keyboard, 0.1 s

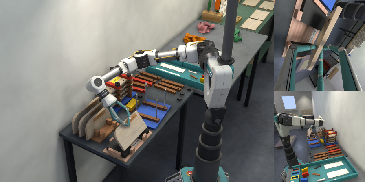R -56 1306 1544, 59 73 -36, 59 -68 -43, 7, tips 0 -14 196, 5 7 197, -2 8 196. Base. Camera 1437, 0 57 82, 100 0 0

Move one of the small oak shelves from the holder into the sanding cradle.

> f5 i1 z26 thumb 0 -6 4 index 7 4 7 middle -8 4 6
